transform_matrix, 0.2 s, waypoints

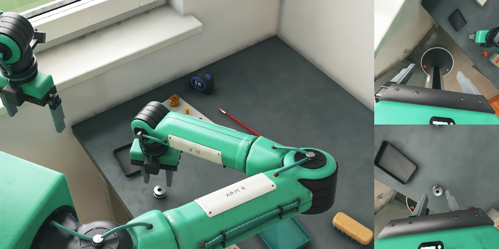R 464 -135 61, 1 1 -100, 21 -98 0, 47. L 340 71 319, 0 0 -100, 0 -100 0, 110. Camera -228 -544 1109, 62 29 -73, 40 -91 -2
right matrix: 0.977 0.211 0.007 0.464 0.211 -0.977 0.005 -0.135 0.008 -0.004 -1.000 0.061; gripper: 0.047
left matrix: 1.000 0.000 -0.002 0.340 0.000 -1.000 0.001 0.071 -0.002 -0.001 -1.000 0.319; gripper: 0.110

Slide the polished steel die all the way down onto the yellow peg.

right matrix: 0.977 0.211 0.004 0.463 0.211 -0.977 0.004 -0.135 0.005 -0.003 -1.000 0.058
left matrix: 1.000 0.000 -0.001 0.340 0.000 -1.000 0.001 0.072 -0.001 -0.001 -1.000 0.319
